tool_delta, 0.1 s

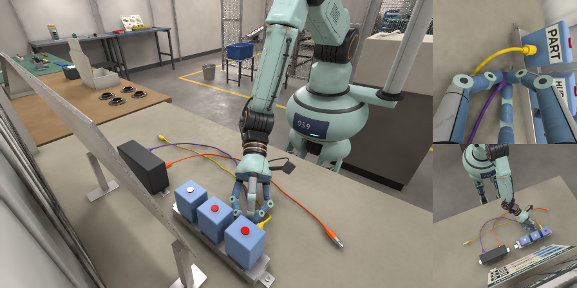R 62 417 323, -15 55 -82, -90 -42 -11, 9, tips 0 -12 144, 8 5 143, -12 12 146. Base. Camera 432, -2 55 84, 100 4 0

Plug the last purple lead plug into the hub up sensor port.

R498500501500499500491t500501500i499500500m505493497 B500500500
